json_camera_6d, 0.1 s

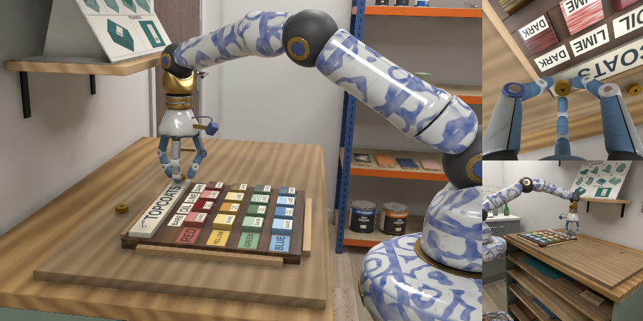R -138 29 1125, -2 96 27, -89 10 -44, 34, tips 0 -25 147, 22 13 147, -22 13 147. Base. Camera 418, 3 -96 -28
{"arm": {"position": [-0.138, 0.029, 1.125], "rotation": [0.455, 0.248, -0.855, -0.890, 0.104, -0.443], "gripper": 0.034, "thumb": [0.000, -0.025, 0.147], "index": [0.022, 0.013, 0.147], "middle": [-0.022, 0.013, 0.147]}, "base": [0.000, 0.000, 0.000]}

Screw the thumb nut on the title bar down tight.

{"arm": {"position": [-0.138, 0.029, 1.124], "rotation": [0.839, 0.164, -0.519, -0.544, 0.217, -0.811], "gripper": 0.033, "thumb": [0.000, -0.023, 0.147], "index": [0.020, 0.012, 0.147], "middle": [-0.020, 0.012, 0.147]}, "base": [0.000, 0.000, 0.000]}
